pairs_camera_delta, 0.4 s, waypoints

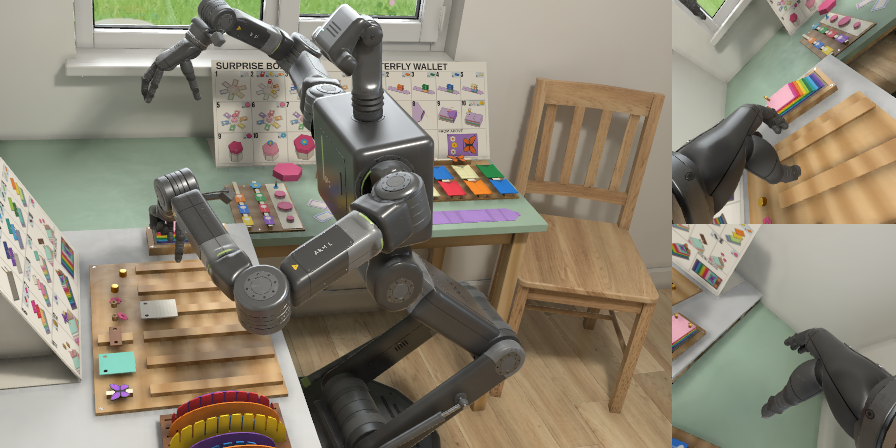R -389 -304 2054, -10 86 50, -94 8 -33, 96, tips 15 -12 123, 21 106 124, 4 106 125, -13 107 122, -28 104 102. L -338 46 1825, -12 85 51, 26 52 -81, 62, tips 15 -8 125, 24 -86 126, 7 -86 125, -10 -40 66, -21 -39 60. Base. Camera 1060, 10 -86 -50

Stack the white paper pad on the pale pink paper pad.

R: position x=+0 y=+0 z=+0 rotation rx=+0.0 ry=+0.0 rz=+0.1 | L: position x=+5 y=+92 z=-108 rotation rx=+0.1 ry=+0.3 rz=-0.5 grip=+1 thumb thumb_x=+0 thumb_y=+1 thumb_z=+0 index index_x=+0 index_y=+0 index_z=+0 middle middle_x=+0 middle_y=+0 middle_z=+0 ring ring_x=+0 ring_y=+0 ring_z=+0 little little_x=+0 little_y=+0 little_z=+0 | base forward=+0 left=+0 turn_left=+0.0
